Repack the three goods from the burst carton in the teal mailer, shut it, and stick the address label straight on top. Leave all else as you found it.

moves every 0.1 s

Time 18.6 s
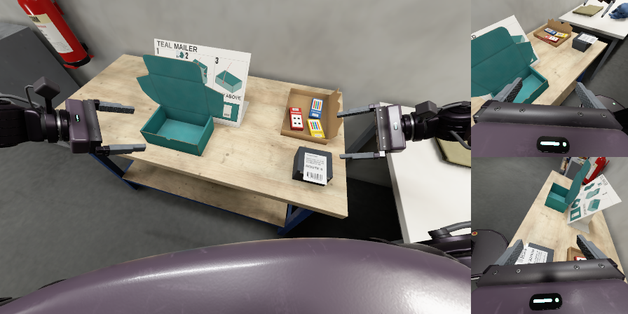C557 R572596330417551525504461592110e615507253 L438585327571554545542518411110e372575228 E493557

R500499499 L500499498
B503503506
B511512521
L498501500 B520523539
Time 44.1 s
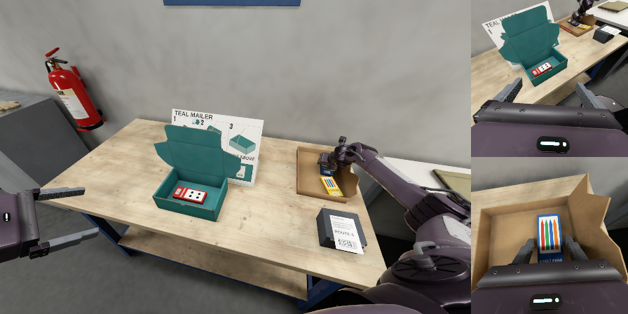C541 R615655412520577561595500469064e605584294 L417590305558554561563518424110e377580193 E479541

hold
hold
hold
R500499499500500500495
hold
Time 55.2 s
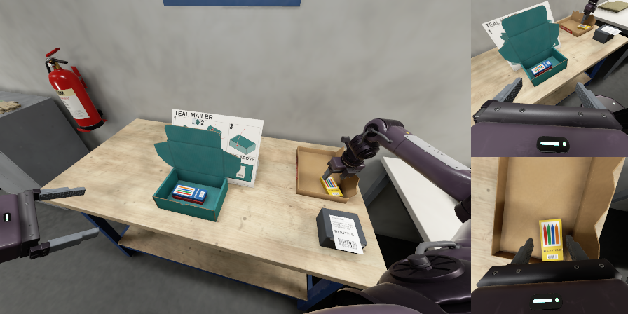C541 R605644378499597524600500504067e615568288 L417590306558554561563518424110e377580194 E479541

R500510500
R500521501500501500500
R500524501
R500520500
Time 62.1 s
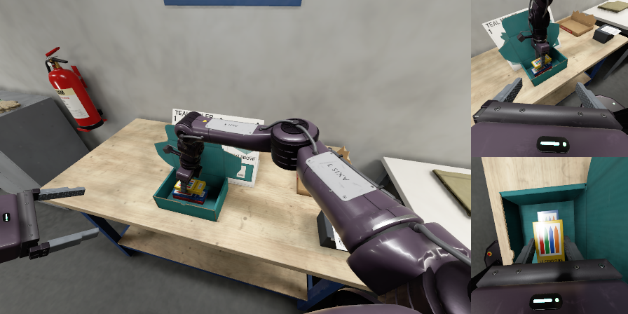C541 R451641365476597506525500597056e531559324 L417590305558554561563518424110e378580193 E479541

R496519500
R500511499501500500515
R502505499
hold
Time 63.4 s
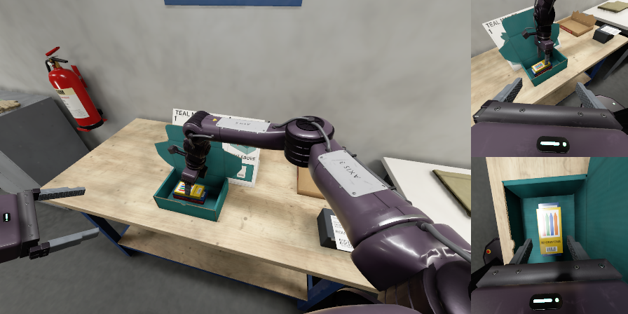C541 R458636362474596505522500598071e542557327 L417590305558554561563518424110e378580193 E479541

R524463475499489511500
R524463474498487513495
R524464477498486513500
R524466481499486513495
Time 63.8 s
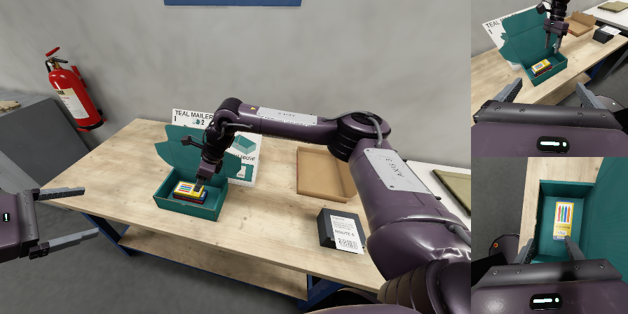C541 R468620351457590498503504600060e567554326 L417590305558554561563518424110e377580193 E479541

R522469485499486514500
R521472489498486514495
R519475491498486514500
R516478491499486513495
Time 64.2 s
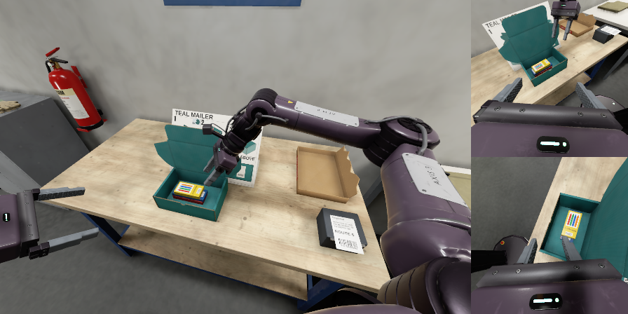C541 R476608346440579486481504598051e584555320 L417590305558554561563518424110e377580194 E479541

R515480491499486513500
R513482491499487512495
R508489494499492508500
R503497497499498503495
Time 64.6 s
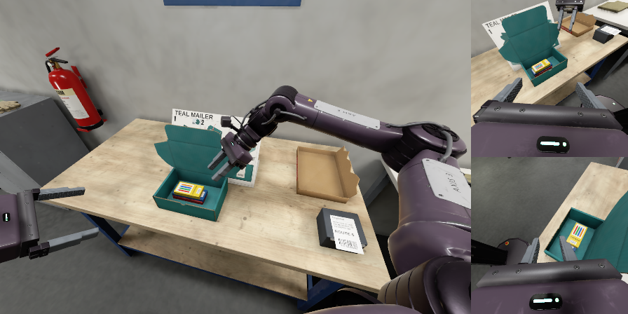C541 R481601343432568474464500593041e591555316 L417590305558554561563518424110e377580194 E479541

hold
R500500499500500500496
hold
B500501499
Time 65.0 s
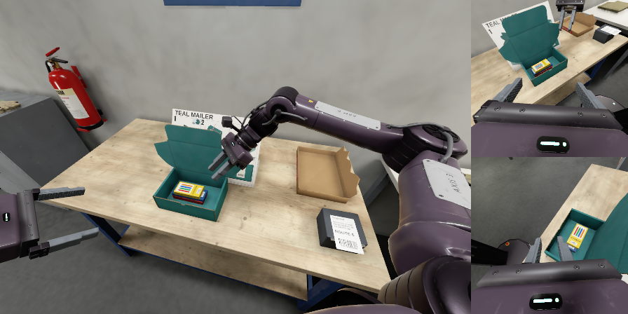C541 R482601343431568474464500593032e591556316 L417590305558554561563518424110e377580194 E479541

B501505493
B504514482
B507526468
B510536456
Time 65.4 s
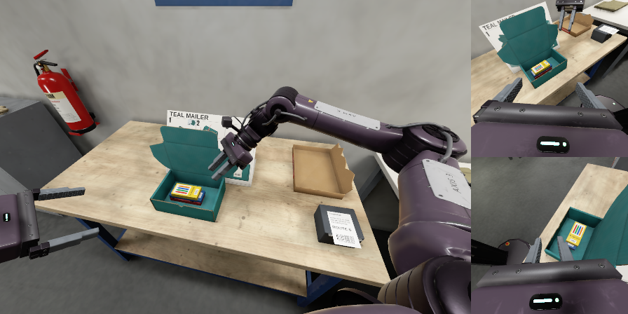C541 R481601343431567474464500593032e589556316 L416590305557555561563519424110e375580193 E479541

L495501498 B512543446
B514549438
B516554431
B517557427
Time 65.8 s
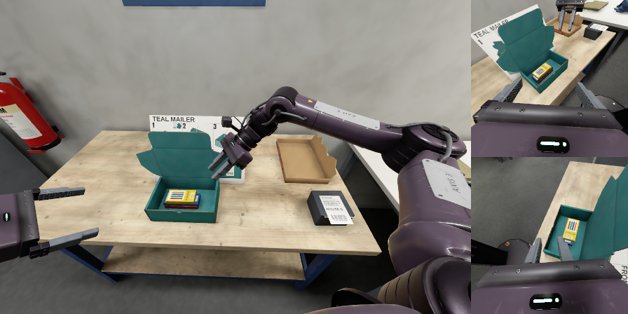C541 R481601344431568474464500593032e590556316 L416590306558554561563518424110e377580194 E479541

B518557427
B518556428
B516553431
B514549438
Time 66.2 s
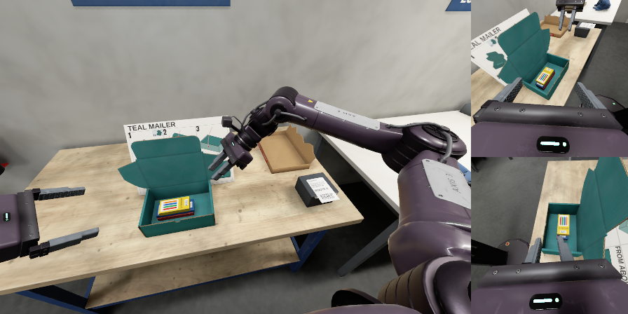C541 R482601343432568474464500593032e591556316 L417590306558554561563518424110e378580194 E479541

B512542446
B510534456
R503499500 B507525468
B504516480
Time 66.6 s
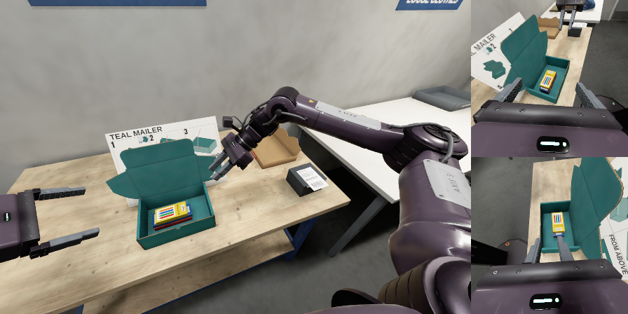C541 R482601343432568474464500593032e592556316 L417590306558554561563518424110e378580194 E479541

hold
hold
hold
hold
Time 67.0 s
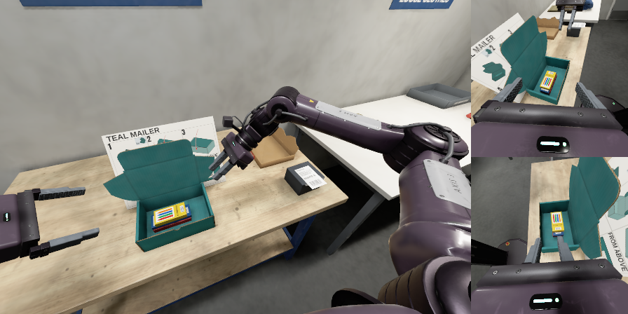C541 R482601343431568474464500593032e591556316 L417590305558554561563518424110e377580194 E479541

hold
R499500500 L499499500500500500488
R498499506 L502495506499501500500e493482504
R497498512 L505491512e488467510
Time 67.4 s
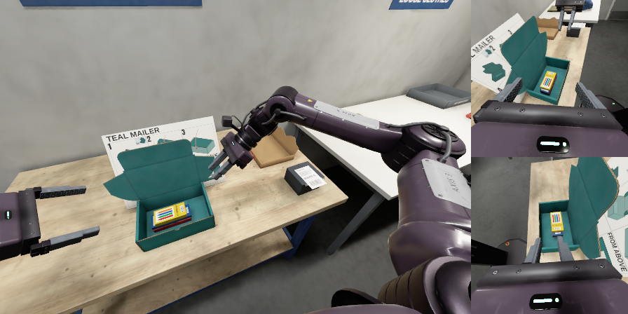C541 R481601345431568474464500593032e590555317 L417589307558555560562518424110e376577195 E479541

R496498515 L503489515499500500500e490474514
R496498515 L502489516499500500500e494495524
R495497515 L503488516498501500487
R493496522 L505484523497502499500
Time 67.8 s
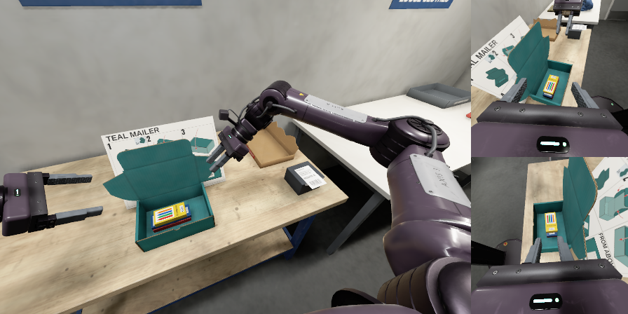C541 R479600352431568474464500593032e584554319 L418584314559556558561516423085e373572204 E479541

R490496531 L507478533497502499487
R485499535501500500500 L509475539496503500500
R480505534 L509474541496503501488e506477561
R484505523 L509476538496503501500e507466549
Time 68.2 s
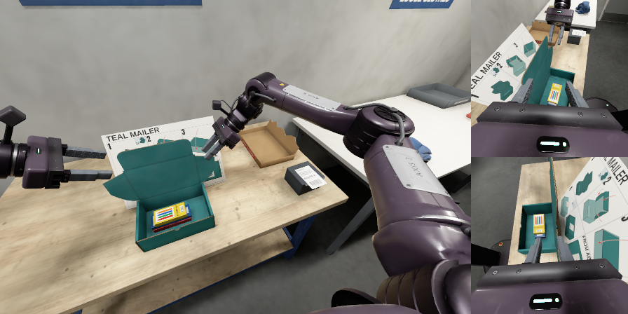C541 R472600366432568473464500593032e569550324 L421575331562559552558510419060e375570231 E479541

R494501508501500500500 L507479534497502500475e509467539
L508486534497502500500e512466537
L510493540496503500460e518462542
L508507540495503500465e522467540
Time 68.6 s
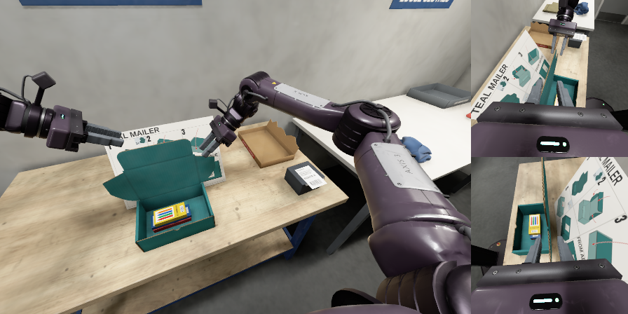C541 R470600369432568474464499593032e566550325 L425569348564562545554504416021e380555248 E479541

L506524534496502500500e520479530
L503526521497501500500e514487518
L501514509e507493509
R500498496 L500504501
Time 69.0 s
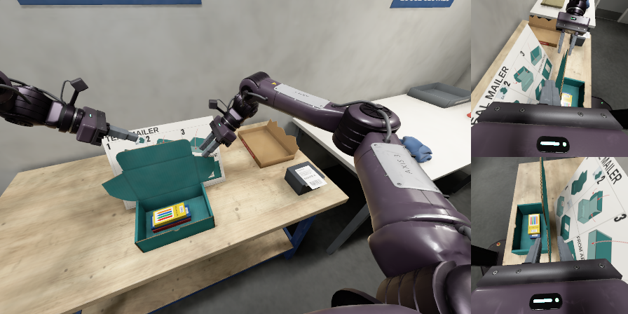C542 R470601368432568474464500593032e566550324 L426578358565564540552500415000e386547255 E479541

L501501498
hold
hold
hold
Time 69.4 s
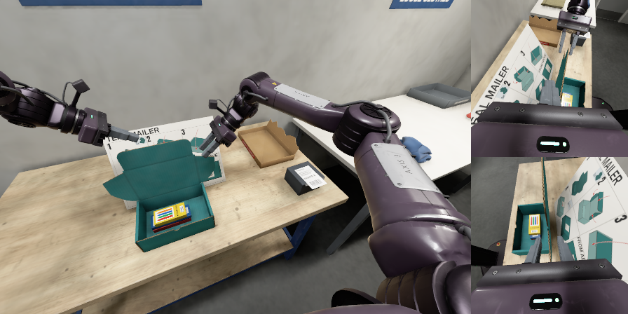C541 R470601369432568474464499593032e566550325 L426578359565564540552500415000e386548256 E479541

hold
L502499497
R500499497 L503499496
L502499497
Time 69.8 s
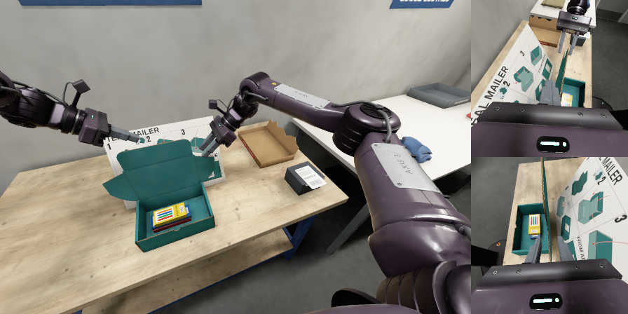C541 R470601368432568474464499593032e566550325 L426578358565564540552500415000e386548256 E479541

hold
hold
R499501498 L501501498
R492510494 L502505497
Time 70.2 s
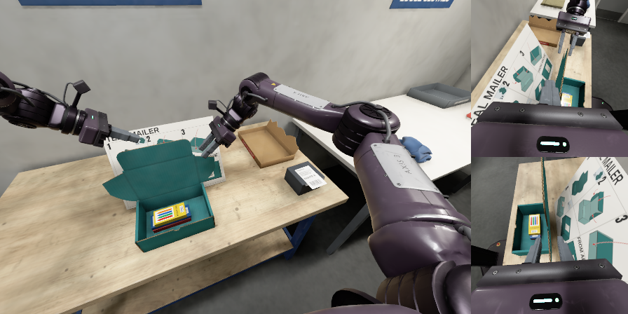C541 R470601368432568474464499593032e566550325 L426579358565564540552500415000e385548255 E479541

R484519490 L502510496
R482520489 L502512495
R483517491500500500500 L502512495
R484515492 L503512495
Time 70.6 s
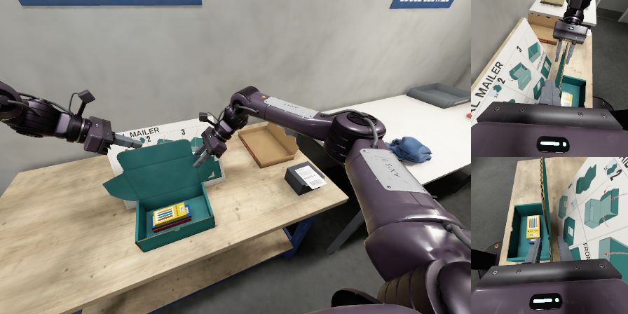C541 R462610364432568473464500593032e563555326 L427584357565564540552500415000e384551254 E479541

R486514493 L503511495
R492509495500500500500 L502507497
L501502498
hold
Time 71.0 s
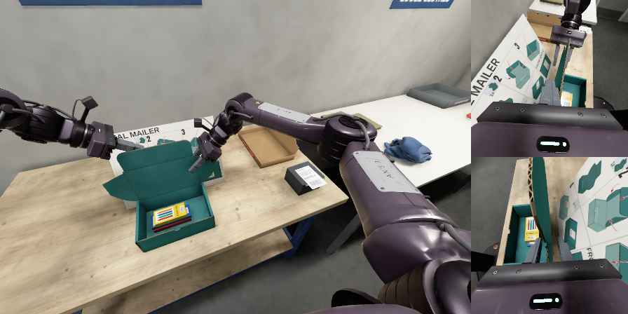C541 R458614363432568473464500593032e560557326 L428587356565564540552500415000e383553253 E479541

R502499499500500500492
hold
hold
R500499498500500500492 L501499499
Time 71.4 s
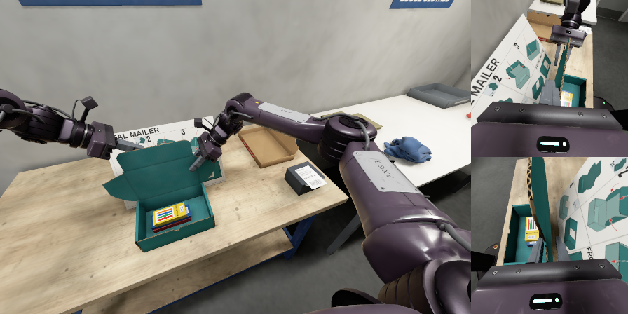C541 R458614363432568473463500593020e560557326 L428587356565564540552500415000e383553253 E479541

R501499498500500500492
R501499498500500500492
R501499499500500500493
hold
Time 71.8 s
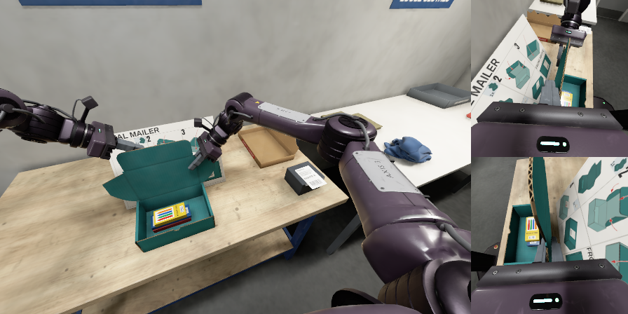C541 R458614363432568473463500593007e560557326 L428587356565564540552500415000e383553253 E479541

R501500498500500500497
hold
R501500498500500500497
hold
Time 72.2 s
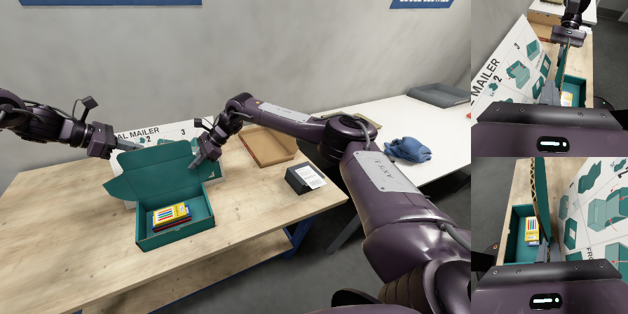C541 R458614363432568474463500593003e560557326 L428587356565564540552500415000e383553253 E479541

hold
L508500486
L514501474
L514506472
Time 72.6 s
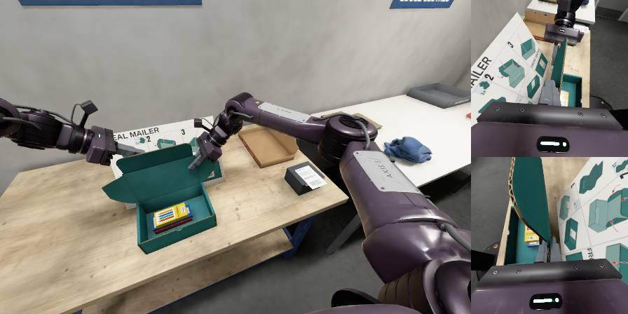C541 R458614363432568473462499593004e560557326 L431588350565564540552500415000e380556248 E479541

L511512476
L509519480
L508526483
L507530485
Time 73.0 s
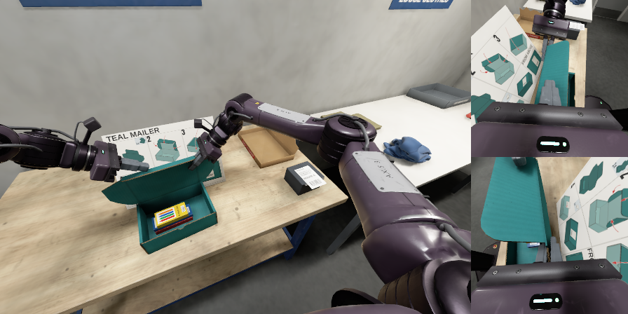C541 R458614363432568473463499593004e559557327 L434593343566563541552501415000e376561241 E479541

L506529488
R501499501 L505526493
L502524498
L500516501
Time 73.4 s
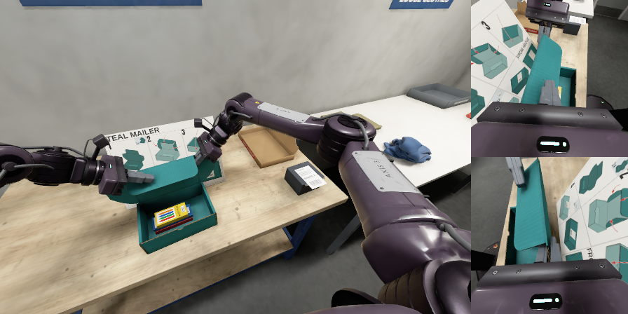C541 R458614363432568473462499593004e559557327 L436603340566563541552501415000e376565238 E479541

L500508499
L497492498
R501499499499502500540 L492478498
R501500499500502500540 L483469504
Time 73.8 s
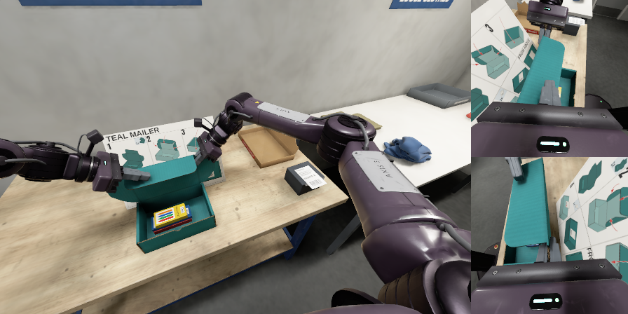C541 R458614363432568473463500593003e559557326 L434600340566564540552500415000e376563237 E479541

R501500499500501500540 L477468510499499500500
R501500499500500500540 L479474511497494496500
R500499498500500500540 L483483508495488492512
R500498498500500500540 L485488505494485491500
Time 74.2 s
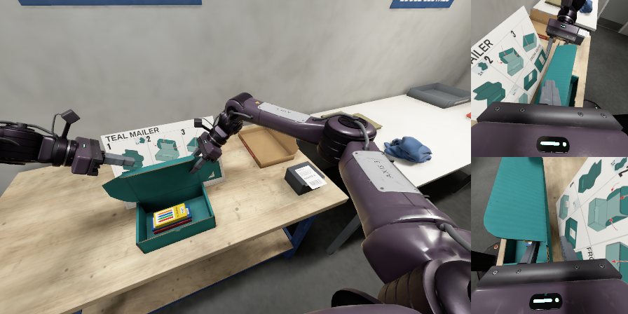C541 R458614363432568473463500593043e560557326 L424589344565561545562491422000e376559239 E479541

R502497499500501500539 L485491504494485491523
R511495503496507501500 L485495505495485490500
R519493507492513502500 L485498505495485490519
R522491509490515503500 L486500504494485491500
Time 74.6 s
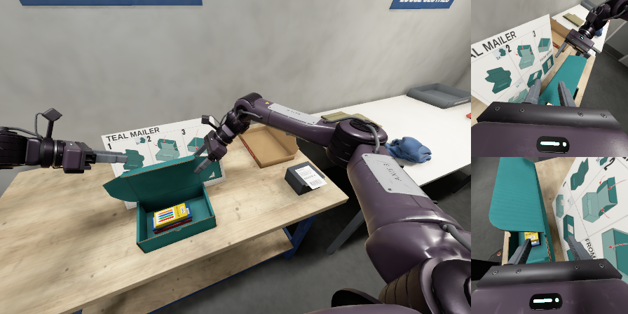C541 R464611366428565477476507597081e566559325 L417587347563556554575474440035e375562235 E479541

R520490509490516503500 L487502503494485491512
R517491509490516503500 L485505502494485491500
R514492507489515503500 L485507502494485491511
R512493507489515502500 L485508502495485491500
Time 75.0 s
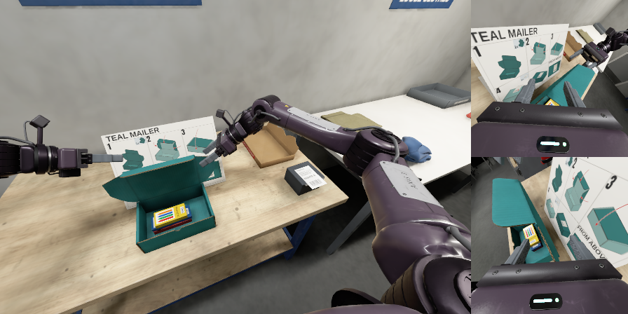C541 R470608370420559485499523597082e576563322 L410590349557553563582458461058e374565230 E479541

R511493507490515502500 L485509501495485491512
R510493507490516502500 L487510500494485490500
R508494506490516503500 L488511500494485490512
R507495505490515503500 L488512500494485491500
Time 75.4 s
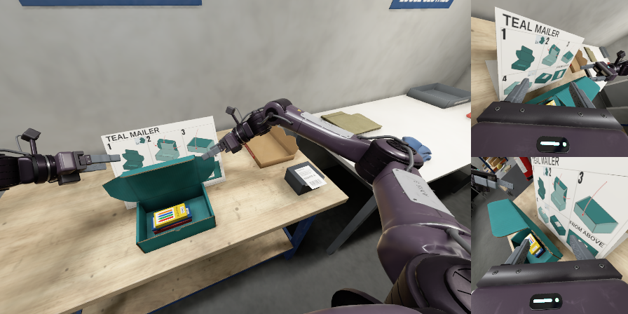C541 R474605373416554496521538590082e583567319 L404595349549551570581443485082e373569225 E479541

R505495505490515502500 L488512500495485491500
R504496505490516502500 L489512500495486491500
R503496505490516503500 L490512499494486491500
R502497504490515503500 L491511499494485491500
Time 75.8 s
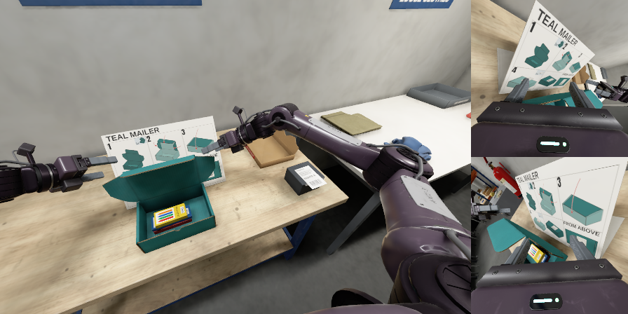C541 R476604376415552508539553575082e588571316 L399600349540552576573432508082e373572222 E479541

R502497504490515502500 L492511499494485491500
R501498504490516502500 L493510499494485491500
R499499503491516502500 L494509499495485491500
R499499502491515503500 L496508498494485490500
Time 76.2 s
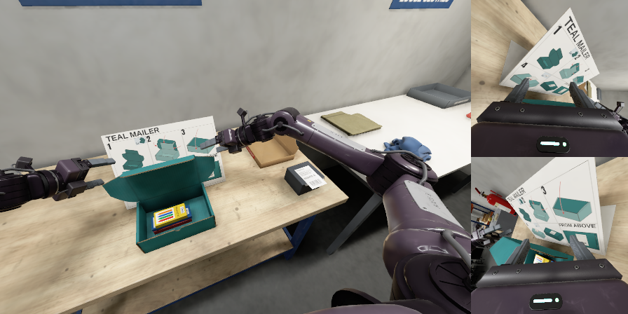C541 R475603378417551521553564555082e590573314 L395605349529554579558424530082e373574219 E479541

R499500502490515503500 L497506498494485490500
R499500502490516502500 L499504499494485491500
R498501502490515502500 L500503499495486492500
R498502502490515503500 L501501499497492495500
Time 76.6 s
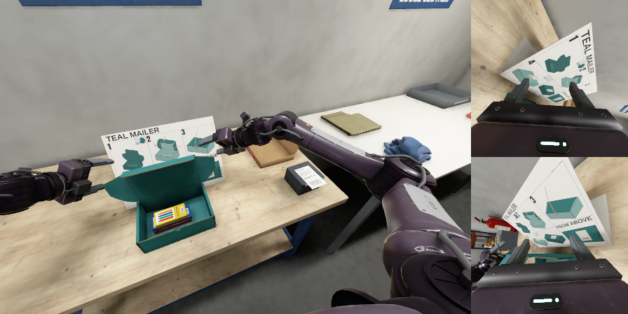C541 R474604380421552532561573530082e590575313 L395607349520557580539421547082e374575219 E479541

R497503500490516502500
R497503500490516502500
R498503500490515502500
R499505500490515502500
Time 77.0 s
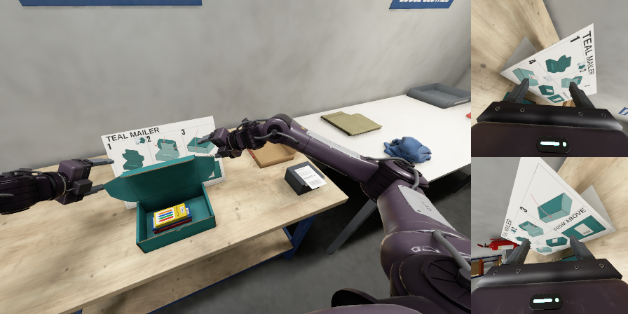C541 R473606380427555541563578506082e588578313 L395607349520557580538421548082e374575219 E479541

R498505499491514502500
R499503499495509502500
R501500499498503501500
hold
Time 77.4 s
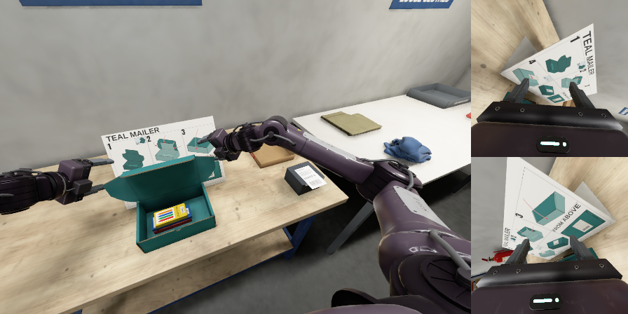C541 R473607380432557545560579490082e587579314 L395607349520557580538421548082e374575219 E479541

hold
hold
hold
R496499493501499500500 L507499495500498500500
R492499488 L513499490500496500500
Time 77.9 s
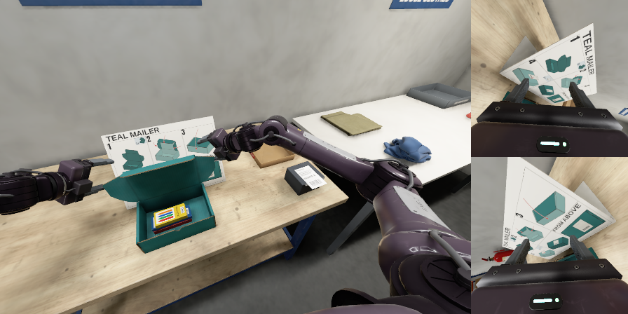C541 R472607379432557545560579491082e586579314 L396607349519557580538421548082e374575219 E479541

R497500485501505501500 L512499486501492501500
R504500483501512502500 L509500485502487500500
R504501481501516503500 L511501485504484499500
R499501480501517505500 L515501487505484497500
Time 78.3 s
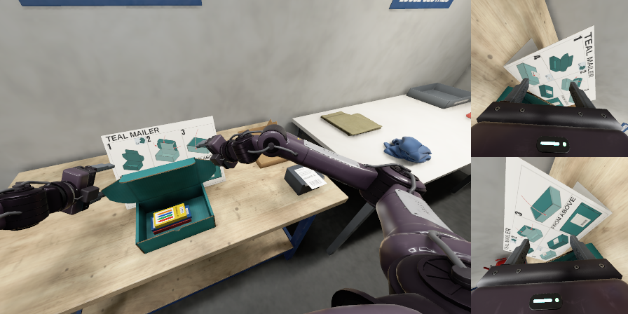C541 R473607373439555557557580484083e588581312 L399607343503555583529420552083e373575212 E479541

R493500480499515508500 L519500491504486493500
R490499483496513509500 L520500495503487490500
R488498486493510510500 L520498498502491488500
R487495486492505510500 L520496500501495488500e501504508
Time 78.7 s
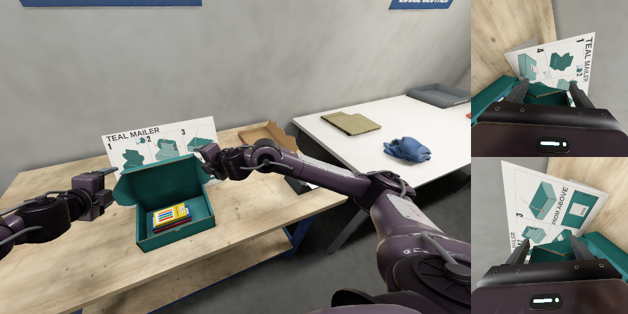C541 R469607366444552565543585470082e585586312 L406607340494552585509415552083e374577213 E479541

R489495489492497508500 L517495501500502489500
R492495493492490506500 L513494502499510490500
R494496496492486504500 L509495503497514491500
R494496498492485503500 L506497504496516492500
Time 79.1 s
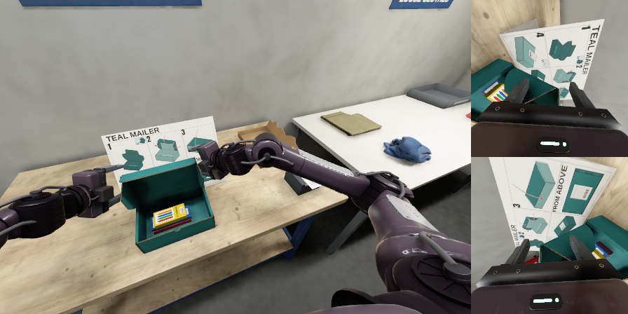C541 R465605363433554551540584464082e585586312 L411605341511554584502416554082e373576214 E479541

R494498500492484501500 L505498504495517493500
R495499500493485500500 L504500503495515495500
R497499499496490500500 L503499501497509497500
hold
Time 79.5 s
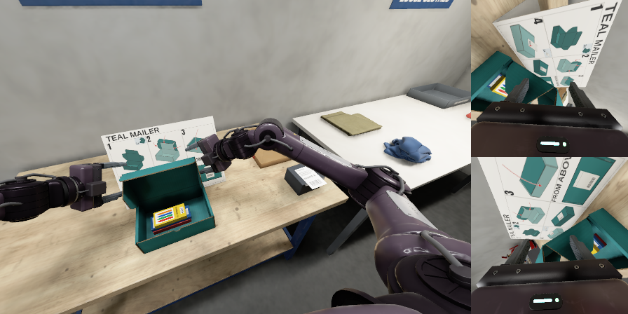C541 R464605363425558532547581465082e584583313 L413605342531558575508419558083e374576217 E479541

hold
L502499499501500500500
hold
hold
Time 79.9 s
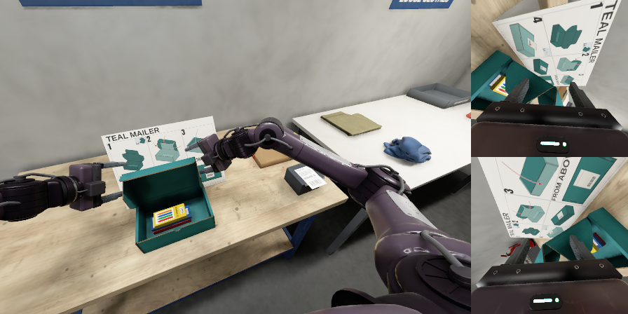C541 R464605363424558531547581465082e583583314 L413605342532557576508419558082e374576217 E479541

R497517499498496499500e495501502 L503518502498505500500
R495532497498491498500 L506533502497510501500
R498525488504490501500 L511526492503510502500
R503511476510491505500 L515511480510509504500
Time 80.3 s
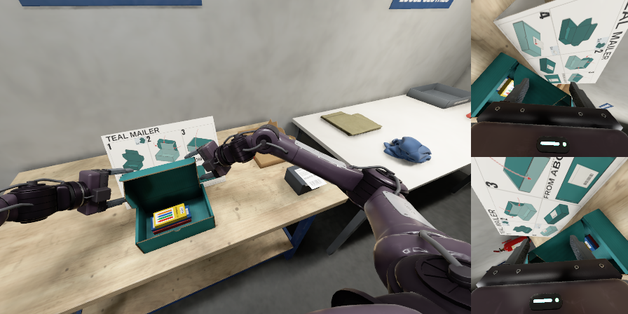C541 R463613361422558524551581471083e584585312 L415613342539558572516419557083e375578217 E479541

R506508470513491505500 L517508474513509505500
R506507474515492506500 L515507478515508506500
R505508479516492505500 L512509482514508507500
R504510482516492503500 L510510485513508509500
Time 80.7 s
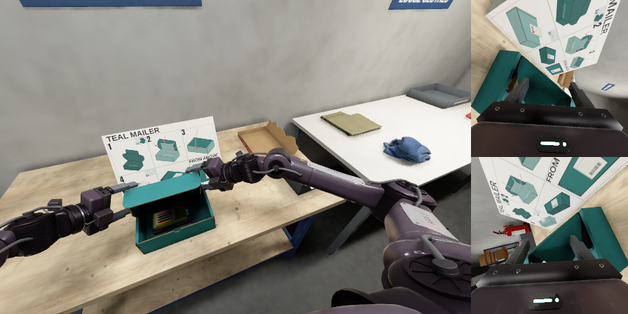C541 R465616352416548524547588493082e594587305 L420616334543548576528412539083e374576206 E479541

R505511485516493501500 L508511486512507510500
R507512487516493500500 L505512486511507511500
R509513488515493498500 L502513485510507513500
R510514490515493496500 L500514486508507514500
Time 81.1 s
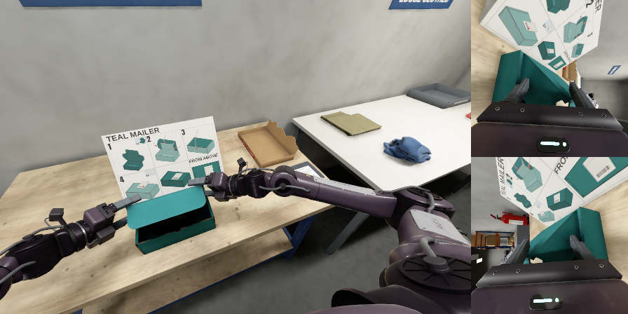C541 R468622345412541525547586522082e599587300 L422622327545541579549414517083e374574200 E479541

R510514493515493494500 L498515488506507514500
R510515495514493493500 L497514489505507515500
R508516495513492491500 L498516491504508516500
R505518494513492490500 L501518493502508516500
